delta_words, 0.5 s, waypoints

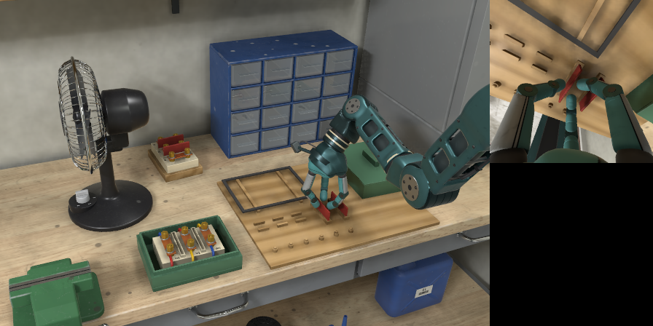R 209 781 1088, 0 100 0, 93 0 38, 22, tips 0 -20 152, 17 10 152, -17 10 152. Base. Camera 833, 1 53 85, 100 -2 0

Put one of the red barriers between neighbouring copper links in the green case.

R down 9 close 6t500504500i496498500m504498500 B500500500
